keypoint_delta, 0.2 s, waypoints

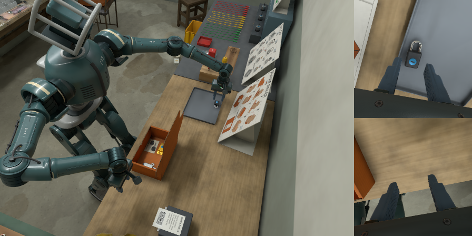R -172 965 446, -1 100 1, -34 1 -94, 48. L 296 1037 1029, -1 100 2, -98 -1 21, 37. Base. Camera 1100, 4 77 64, 100 -5 0

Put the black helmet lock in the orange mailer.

R500500500 L500524502501499503500499498 B500500500
